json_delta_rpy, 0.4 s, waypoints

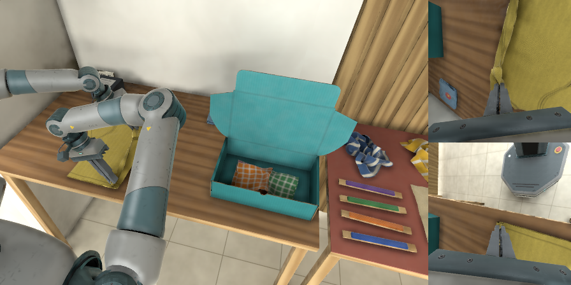R 467 40 33, 0 -42 -91, 0 91 -42, 3. L 712 65 64, 19 -40 -89, -35 82 -45, 4. Base. Camera -55 -429 840, 70 15 -70, 24 -97 3

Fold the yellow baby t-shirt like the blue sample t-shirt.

{"right": {"position": {"x": 0.4, "y": 6.3, "z": -9.4}, "rotation": {"roll": -5.0, "pitch": 0.1, "yaw": 0.0}, "grip": 0.01}, "left": {"position": {"x": 0.4, "y": 20.4, "z": -33.4}, "rotation": {"roll": -7.5, "pitch": -1.8, "yaw": 9.1}, "grip": 0.01}, "base": {"forward": 0.1, "left": -0.2, "turn_left": 0.0}}
